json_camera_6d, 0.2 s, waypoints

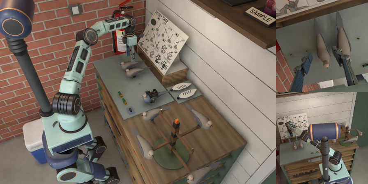R -54 -256 1588, 0 69 72, 44 65 -62, 68. Base. Camera 1092, 0 -70 -72
{"arm": {"position": [-0.054, -0.256, 1.588], "rotation": [0.897, -0.320, 0.304, 0.441, 0.650, -0.619], "gripper": 0.068}, "base": [0.000, 0.000, 0.000]}

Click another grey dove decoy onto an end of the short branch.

{"arm": {"position": [-0.053, -0.241, 1.603], "rotation": [0.901, -0.314, 0.299, 0.434, 0.652, -0.622], "gripper": 0.068}, "base": [0.000, 0.000, 0.000]}
